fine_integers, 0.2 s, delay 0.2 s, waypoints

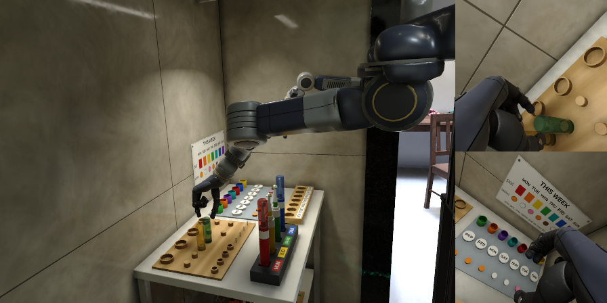R 441 -419 304, 0 0 -100, 100 -1 0, 50, tips 15 15 124, 23 79 125, 7 79 125, -10 40 66, -21 39 60. L 603 -48 107, 0 24 -97, -100 0 0, 19, tips 15 -23 125, 15 -71 126, 7 -43 74, -10 -41 66, -21 -39 60. Base. Camera 154 843 545, 36 -90 -23, -93 -36 -6
44086,-41947,30444,-22339,-22049,-29,4962,1469,1462,12438,2347,7936,12522,664,7911,12536,-1000,4022,6599,-2109,3890,5958,60290,-4815,10718,-20865,20964,2537,1932,1476,-2282,12477,1521,-7101,12584,654,-4327,7372,-991,-4058,6625,-2099,-3944,5950,0,0,0

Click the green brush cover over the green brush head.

44071,-41953,30438,-22333,-22033,-18,4984,1482,1438,12438,2345,7942,12519,661,7917,12532,-1010,4028,6543,-2168,3960,5884,60237,-4835,7463,-20837,20927,2547,0,1485,-3107,12478,1526,-6088,12592,653,-4330,7385,-993,-4058,6623,-2073,-3946,5965,-22,19,-2
